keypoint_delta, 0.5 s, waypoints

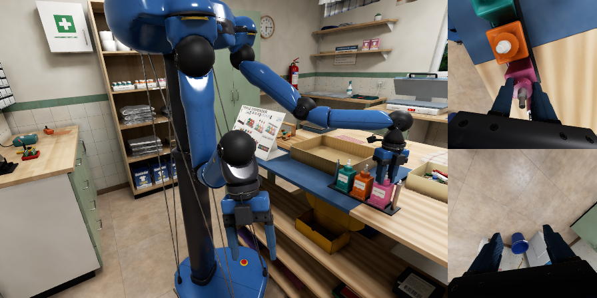R 43 374 352, 11 95 -30, 96 -18 -20, 69. L 584 439 726, 0 100 -1, 100 0 6, 31. Base. Camera 555, -2 36 93, 100 5 0

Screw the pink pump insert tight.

R501500500500500499500501499 L501503499475499459526500543 B500500500
